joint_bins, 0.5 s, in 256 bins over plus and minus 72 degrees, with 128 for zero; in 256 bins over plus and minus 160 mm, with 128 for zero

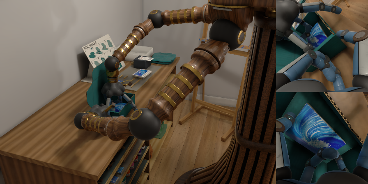R joints 14 83 -116 85 85 -63 -18, 667 30 23, 0 1 -100, -3 100 1, 146, tips 0 -103 179, 139 0 161, 0 63 180, 26 0 113. L joints 61 57 -106 81 132 -57 -7, 644 129 44, -2 -92 -40, -100 1 1, 154, tips 0 67 181, -28 0 107, 0 -107 176, 16 0 138. Torso joints 347. Base. Camera 46 1281 803, 32 -84 -43, -94 -35 0

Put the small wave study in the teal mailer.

128 128 128 128 128 128 128 199 128 129 130 128 128 128 128 147 129 128 128 128 128 128 128 128 128 128 128 182 128 128 128 128 128 128 128 128 128 128 128 128 128 128 128 128
